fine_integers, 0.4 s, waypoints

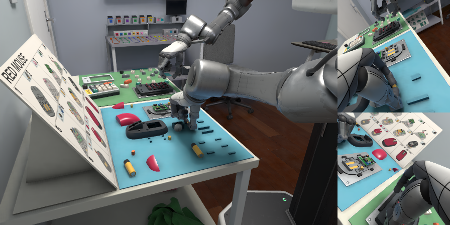R 503 -204 67, 13 12 -98, 75 64 18, 21, tips 15 25 122, 17 77 124, 7 47 81, -11 43 72. L 444 66 5, -5 -14 -99, -50 86 -9, 0, tips 18 -40 122, 19 -62 124, 7 -47 76, -11 -44 67. Base. Camera 495 720 363, 1 -90 -44, -100 -1 0
50341,-20353,6667,12849,27746,2509,2081,1547,2485,12207,1740,7659,12368,671,4713,8069,-1078,4325,7176,44423,6586,477,7829,-29468,1834,0,1801,-4032,12180,1920,-6178,12370,707,-4703,7558,-1053,-4377,6706,0,0,0

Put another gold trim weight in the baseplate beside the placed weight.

50348,-20343,6664,12851,27748,2516,2046,1563,2481,12203,1709,7653,12417,670,4698,8105,-1156,4326,7137,44589,6012,1160,7718,-29554,1657,0,1887,-4301,12084,1968,-5858,12235,706,-4704,7419,-1051,-4451,6570,-2,1,0
